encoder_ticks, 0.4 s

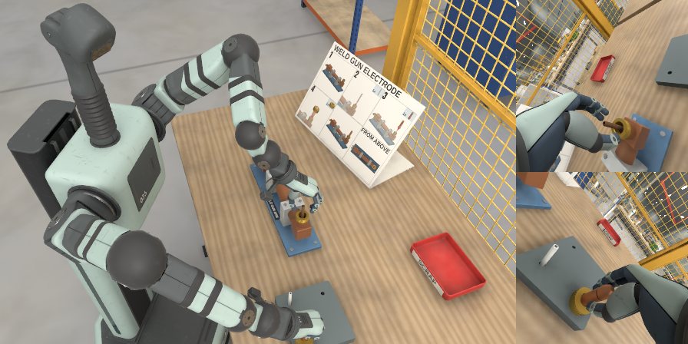R joints 131 24 6 99 -10 -3 -47, 573 -217 921, 4 4 -100, 86 51 5, 15, tips 12 23 104, 20 52 106, 5 48 105, -9 36 47. L joints 128 14 61 108 68 7 11, 515 75 1006, -1 0 -100, -99 -17 1, 34, tips 13 -16 105, 20 -63 106, 5 -63 105, -9 -34 56. Torso joints 724. Base. Camera 580 -648 1909, -17 66 -73, 97 23 -2
3536,2318,2117,3175,1935,2013,1518,15,12,23,104,20,52,106,5,48,105,-9,36,47,3505,2209,2746,3279,2827,2124,2168,34,13,-16,105,20,-63,106,5,-63,105,-9,-34,56,724,0,0,2048

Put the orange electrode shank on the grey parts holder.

3537,2318,2116,3176,1935,2013,1518,27,12,16,104,19,60,106,5,57,105,-9,35,49,3493,2206,2739,3283,2821,2139,2175,15,13,-26,105,20,-52,106,5,-52,105,-8,-34,56,724,0,0,2048
